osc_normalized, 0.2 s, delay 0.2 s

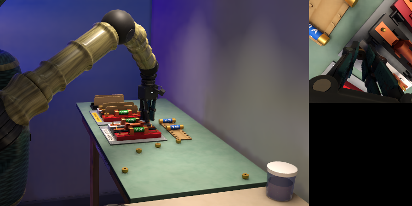R 773 295 56, 0 0 -100, -95 -30 0, 18. Base. Camera -19 -1398 621, 42 87 -26, 90 -43 3

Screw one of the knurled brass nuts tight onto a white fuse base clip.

[0.000, 0.001, 0.006, -0.004, 0.003, 0.277, 0.42, 0.000, 0.000, 0.000]
